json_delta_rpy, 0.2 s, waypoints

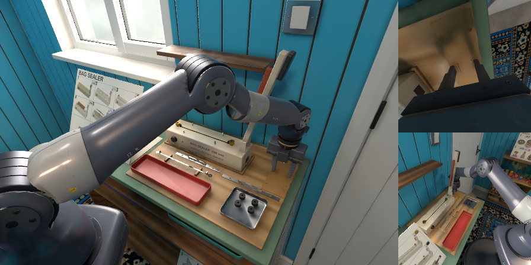R 384 -555 23, 0 0 -100, -54 -84 0, 45. Base. Camera -168 -311 600, 81 4 -59, 1 -100 -6

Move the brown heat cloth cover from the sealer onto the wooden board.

{"arm": {"position": {"x": 0.0, "y": 0.0, "z": 4.0}, "rotation": {"roll": 0.0, "pitch": -0.1, "yaw": -0.7}, "grip": 0.37}, "base": {"forward": 0.2, "left": 0.3, "turn_left": 0.0}}
